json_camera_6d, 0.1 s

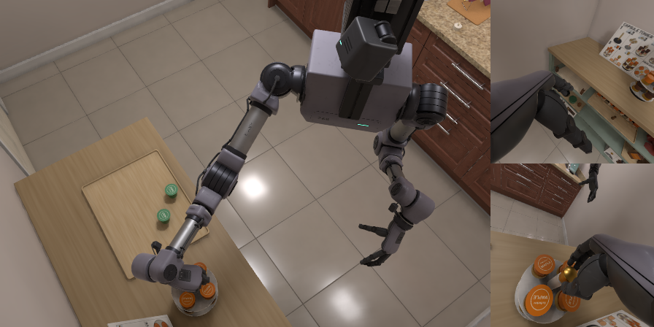R -169 370 1422, -2 50 87, 100 -2 3, 34, tips 15 23 124, 23 72 125, 5 71 125, -11 40 66, -27 38 60. L 391 266 1478, -72 21 66, -2 -96 28, 96, tips 15 12 123, 26 -105 124, 5 -106 125, -16 -106 122, -40 -102 103. Base. Camera 1614, 2 -50 -87
{"right": {"position": [-0.169, 0.370, 1.422], "rotation": [-0.034, -0.867, 0.497, 0.999, -0.021, 0.032], "gripper": 0.034, "thumb": [0.015, 0.023, 0.124], "index": [0.023, 0.072, 0.125], "middle": [0.005, 0.071, 0.125], "ring": [-0.011, 0.040, 0.066], "little": [-0.027, 0.038, 0.060]}, "left": {"position": [0.391, 0.266, 1.478], "rotation": [-0.696, -0.191, -0.692, -0.016, -0.960, 0.280], "gripper": 0.096, "thumb": [0.015, 0.012, 0.123], "index": [0.026, -0.105, 0.124], "middle": [0.005, -0.106, 0.125], "ring": [-0.016, -0.106, 0.122], "little": [-0.040, -0.102, 0.103]}, "base": [0.000, 0.000, 0.000]}

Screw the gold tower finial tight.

{"right": {"position": [-0.169, 0.369, 1.422], "rotation": [-0.016, -0.867, 0.498, 1.000, -0.006, 0.023], "gripper": 0.028, "thumb": [0.015, 0.028, 0.124], "index": [0.023, 0.068, 0.125], "middle": [0.005, 0.067, 0.125], "ring": [-0.011, 0.040, 0.066], "little": [-0.027, 0.038, 0.059]}, "left": {"position": [0.391, 0.266, 1.477], "rotation": [-0.695, -0.192, -0.693, -0.015, -0.960, 0.281], "gripper": 0.096, "thumb": [0.015, 0.012, 0.123], "index": [0.026, -0.105, 0.124], "middle": [0.005, -0.106, 0.125], "ring": [-0.016, -0.106, 0.122], "little": [-0.040, -0.102, 0.103]}, "base": [0.000, 0.000, 0.000]}
